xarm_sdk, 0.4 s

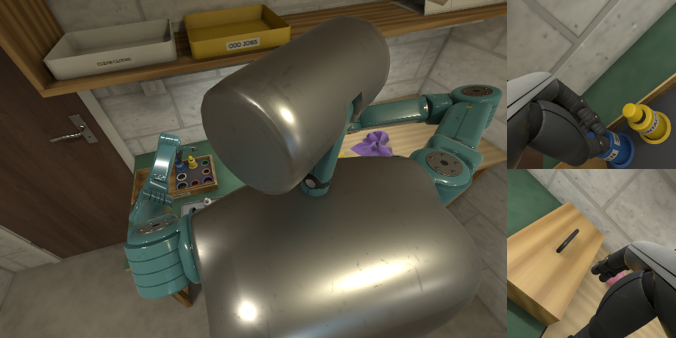R 430 -240 1004, 0 0 -100, 100 0 0, 96, tips 15 -12 123, 21 106 124, 4 106 125. L 672 293 885, 5 10 -99, -99 -9 -6, 4, tips 16 -36 124, 21 -50 124, 4 -60 127. Base. Camera -124 124 1609, 65 -14 -75, -27 -96 -6
right.set_servo_cartesian([429.5, -239.8, 1004.2, 179.9, 0.0, 90.0])
right.set_gripper_position(850)
right.move_thumb(15.0, -12.0, 123.1)
right.move_index(21.2, 105.6, 124.2)
right.move_middle(4.0, 106.3, 125.3)
left.set_servo_cartesian([672.0, 293.4, 884.8, -176.8, 5.6, -84.5])
left.set_gripper_position(36)
left.move_thumb(16.0, -36.3, 123.9)
left.move_index(21.1, -50.4, 123.5)
left.move_middle(4.3, -60.1, 126.7)
base.move(0.0, 0.0, 0.0)

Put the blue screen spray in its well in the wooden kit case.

right.set_servo_cartesian([429.5, -239.7, 1004.1, 179.9, 0.0, 90.0])
left.set_servo_cartesian([672.2, 293.6, 884.5, -176.8, 5.5, -84.5])
left.set_gripper_position(102)
left.move_thumb(16.0, -31.8, 124.0)
left.move_index(21.1, -56.0, 123.9)
left.move_middle(6.0, -64.7, 126.6)
base.move(0.0, -0.1, 0.0)
